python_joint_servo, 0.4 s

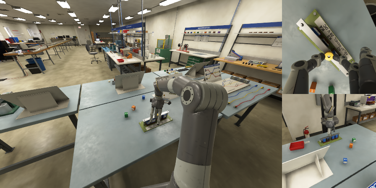R joints 30 26 28 95 -34 74 -173, 609 -86 99, 0 0 -100, -90 44 0, 22, tips 0 -24 175, 30 105 172, 0 21 177, -30 95 177. Torso joints 676. Base. Camera 28 143 697, 83 -13 -54, -15 -99 0
arm.servo_j([0.525, 0.455, 0.483, 1.657, -0.592, 1.284, -3.020])
arm.gripper.move(0.022)
arm.move_thumb(0.000, -0.024, 0.175)
arm.move_index(0.030, 0.105, 0.172)
arm.move_middle(0.000, 0.021, 0.177)
arm.move_ring(-0.030, 0.095, 0.177)
torso.move(0.676)
base.move(0.000, 0.000, 0.000)

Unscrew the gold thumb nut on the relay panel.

arm.servo_j([0.517, 0.454, 0.470, 1.657, -0.584, 1.280, -2.962])
arm.gripper.move(0.009)
arm.move_thumb(0.000, -0.025, 0.175)
arm.move_index(0.030, 0.106, 0.172)
arm.move_middle(0.000, 0.022, 0.177)
arm.move_ring(-0.030, 0.094, 0.177)
